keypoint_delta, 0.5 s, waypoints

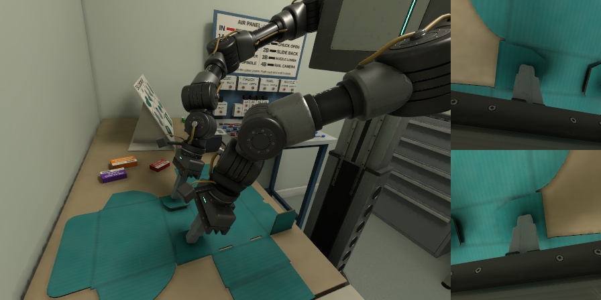R -106 372 492, -28 92 -28, -47 13 88, 0. L -38 370 344, -40 92 -3, -37 -13 92, 0. Base. Camera 394, 4 41 91, 100 -10 0

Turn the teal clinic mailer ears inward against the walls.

R478422536521497469485507539 L546425482485493550507504463 B500500500
